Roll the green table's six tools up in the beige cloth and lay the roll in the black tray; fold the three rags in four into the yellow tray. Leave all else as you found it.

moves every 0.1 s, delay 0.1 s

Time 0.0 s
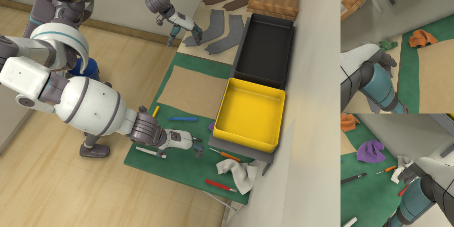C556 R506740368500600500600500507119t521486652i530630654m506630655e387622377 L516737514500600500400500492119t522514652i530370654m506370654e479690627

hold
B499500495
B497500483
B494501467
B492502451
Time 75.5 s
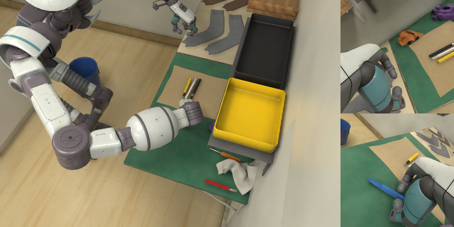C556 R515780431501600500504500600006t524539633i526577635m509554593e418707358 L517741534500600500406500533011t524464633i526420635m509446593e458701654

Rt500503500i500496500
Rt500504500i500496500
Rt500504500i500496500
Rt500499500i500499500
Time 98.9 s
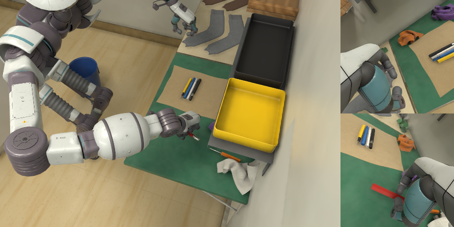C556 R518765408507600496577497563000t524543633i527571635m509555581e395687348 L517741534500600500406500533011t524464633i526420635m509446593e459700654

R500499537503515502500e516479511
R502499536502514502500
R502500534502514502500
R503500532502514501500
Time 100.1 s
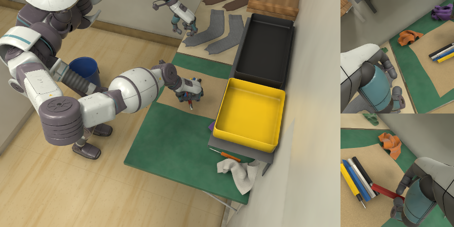C556 R521765450500600500600500503000t525543633i527571635m509555581e424674368 L517741534500600500406500533011t524464633i526420635m509446593e459700654

R505501529500515500500e528496526
R505501527500514500500e527496527
R504501524500513501500
R504501522500511500500
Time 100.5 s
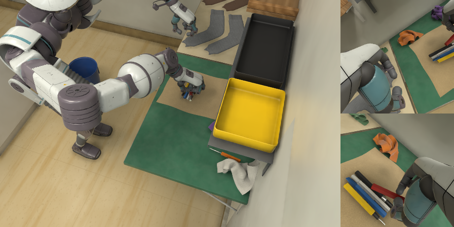C556 R524765462500600500598500482000t525543633i527571635m509555581e435673378 L517741534500600500406500533011t524464633i526420635m509446593e459700654

R504502519500510500500
R503501516500509500500t499503499
R503502512500508500500i500497499
R502505509499506500500t499502499m500500502e512499516
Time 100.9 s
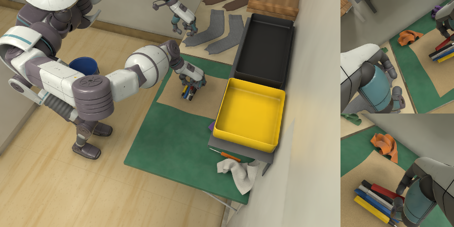C556 R525766469500600501595500468000t524543633i527571635m509555581e442673385 L517741534500600500406500533011t524464633i526420635m509446593e459700654

R502509508499505500500t500502499e510501512
R502511506500505500500m500500503e510504512
R501511505500504500500
R501508504500503500500
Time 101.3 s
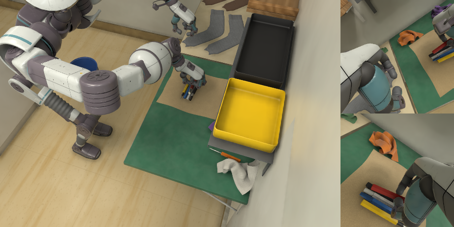C556 R526770472500600500592500461000t524543633i527571636m509555584e446674390 L517741534500600500406500533011t524464633i526420635m509446593e458700654

R501505502
R500502501
hold
R500500500
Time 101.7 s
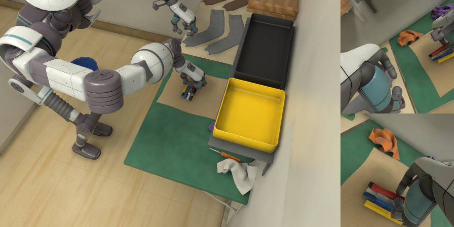C556 R526771473500600500591500459000t524543633i527571636m509555585e447675391 L517741534500600500406500533011t524464633i526420635m509446593e458700654

hold
R500501500500501500500
R499503501500502500500
R498506501500504500500
R497507501500505500500
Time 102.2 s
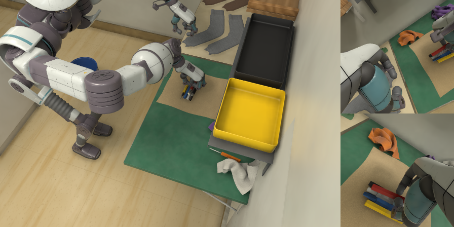C556 R526773473500600500590500456000t524543633i527571636m509555585e447676392 L517741534500600500406500533011t524464633i526420635m509446593e458700654

R497507501500504500500
R497507501500504500500
R498505501
R499503500
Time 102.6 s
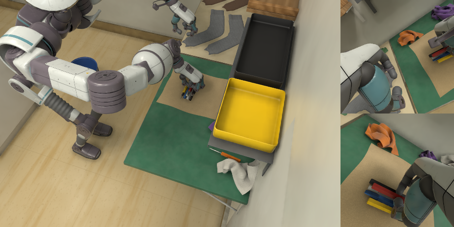C556 R525775474500600500587500451000t524543633i527571636m509555585e449678393 L517741534500600500406500533011t524464633i526420635m509446593e458700654

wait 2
R500500500
hold
Rt500501499i500499499
Rt501500500i500499500
Rt500499500i500501500
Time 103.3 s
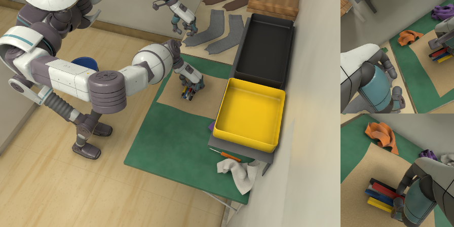C556 R525776474500600500587500451000t524542633i527571636m509555585e449678393 L517741534500600500406500533011t524464633i526420635m509446593e458700654

Rt500499500
Rt500498500i500502500
Rt500498500i500502500
Rt500495500i499505500
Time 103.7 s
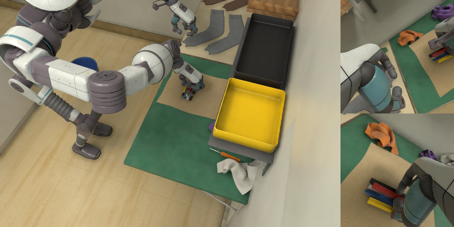C556 R525776474500600500587500451002t524541633i527572636m509555585e449678393 L517741534500600500406500533011t524464633i526420635m509446593e458700654

Rt500496500i499506500m500500504
Rt500498500m500499506
Rm500500506
Rm500500504
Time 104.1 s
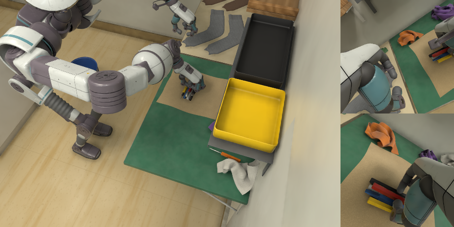C556 R525776474500600500587500451008t524537633i526578636m509554589e449678393 L517741534500600500406500533011t524464633i526420635m509446593e458700654

Rm500500503
hold
hold
R500496500
R500492500e498493500
